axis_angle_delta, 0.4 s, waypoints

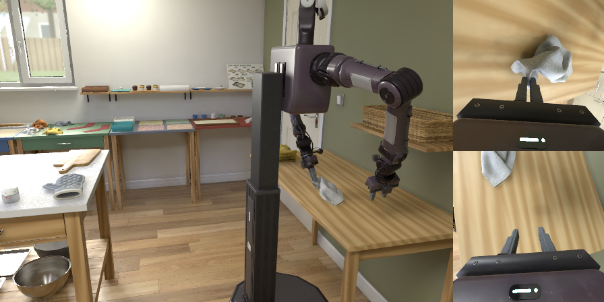R 299 -254 130, 26 49 -83, 96 -14 22, 40. L 240 174 50, 13 -50 -86, -2 -87 50, 6. Base. Camera -589 -1359 676, 21 94 -27, 98 -22 0

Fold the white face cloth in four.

right position: 0.0 0.0 0.0
left position: 0.2 -0.2 0.0; gripper: 0.7
base: 0.0 0.0 0.0
